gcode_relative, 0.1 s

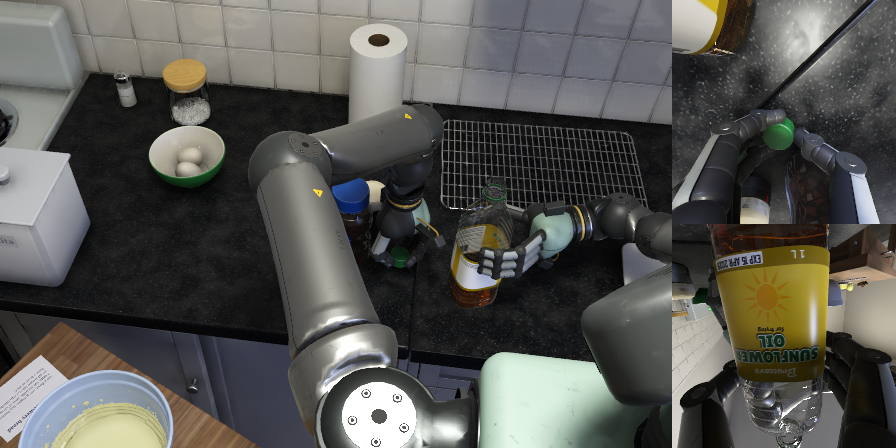R 587 105 145, -29 95 -8, -96 -29 0, 69, tips 0 -44 144, 23 43 146, 0 43 146, -23 42 146. L 623 237 35, 0 0 -100, -67 74 0, 29, tips 0 18 143, 23 -7 142, 0 -28 148, -23 -14 145. Camera -228 234 1087, 65 9 -75, 14 -99 0

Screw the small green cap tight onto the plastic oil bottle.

T1 G91 G1 X0.0 Y0.0 Z0.0 A0.0 B0.0 C0.0 S53.8
T2 G91 G1 X-1.1 Y-2.6 Z19.7 A0.0 B0.0 C0.7 S14.2
